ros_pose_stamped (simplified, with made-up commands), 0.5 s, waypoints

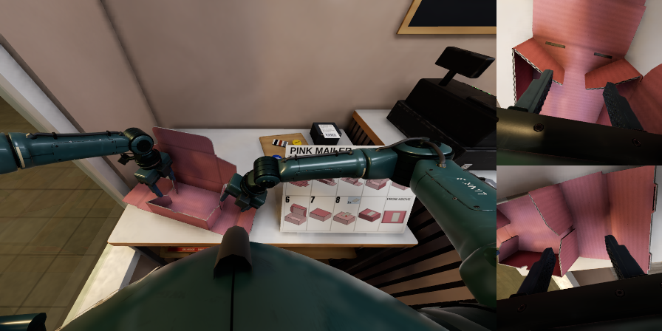R 393 24 93, 15 43 -89, -31 -83 -46, 66. L 491 275 80, 1 -1 -100, 93 -36 1, 67. Base. Head -4 47. Camera 106 -6 575, 68 -4 -73, -6 -100 0
right_pose: {position: {x: 0.3930, y: 0.0238, z: 0.0933}, orientation: {x: -0.957, y: 0.170, z: -0.039, w: 0.233}}
right_gripper: {position: 0.0660}
left_pose: {position: {x: 0.4905, y: 0.2752, z: 0.0799}, orientation: {x: 0.823, y: 0.568, z: 0.003, w: 0.005}}
left_gripper: {position: 0.0674}
base: {forward: 0.0000, left: 0.0000, turn_left: 0.000}
head: {pan: -0.063, tilt: 0.817}

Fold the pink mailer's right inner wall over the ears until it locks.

right_pose: {position: {x: 0.4111, y: 0.0728, z: 0.0833}, orientation: {x: -0.941, y: 0.168, z: -0.050, w: 0.291}}
right_gripper: {position: 0.0563}
left_pose: {position: {x: 0.4875, y: 0.2772, z: 0.0651}, orientation: {x: 0.823, y: 0.567, z: -0.006, w: -0.002}}
left_gripper: {position: 0.0685}
base: {forward: 0.0000, left: 0.0002, turn_left: 0.000}
